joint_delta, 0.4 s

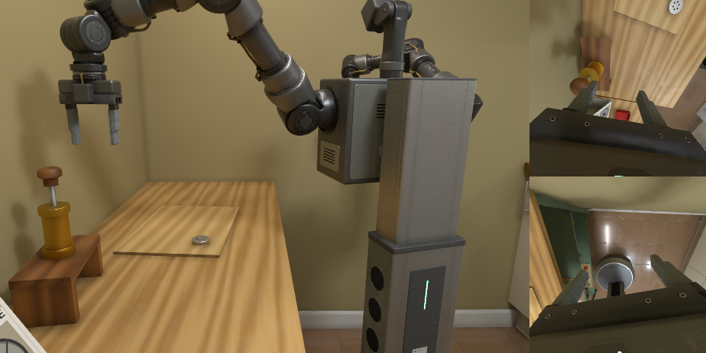R joints 121 13 -123 76 -73 35 150, 607 -183 1081, 0 0 -100, 0 -100 0, 110. L joints 25 147 -81 86 -54 51 35, -20 756 1170, 0 1 -100, -29 -96 -1, 70. Torso joints 728. Base. Camera -897 639 1283, 93 -28 -23, -28 -96 0

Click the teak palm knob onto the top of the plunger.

R500501500500501499500500 L542500545509410469469500 B500500500
